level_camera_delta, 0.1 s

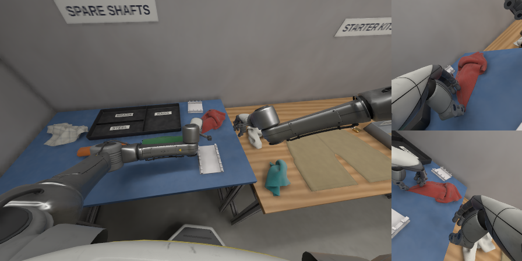R 230 536 470, 0 100 0, -12 0 99, 26, tips 15 30 134, 25 72 135, 7 72 135, -12 72 132. L 19 605 537, 4 96 29, -16 29 -94, 35, tips 14 -25 134, 25 -76 135, 7 -76 135, -11 -76 131. Base. Head 5 48. Camera 628, 0 75 67, 100 0 0

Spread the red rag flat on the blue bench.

R500500500500500500499t500500500i500500500m500500500r500500500 L501504500493507501487t501491498i499505499m500503499r500504500 B500500500
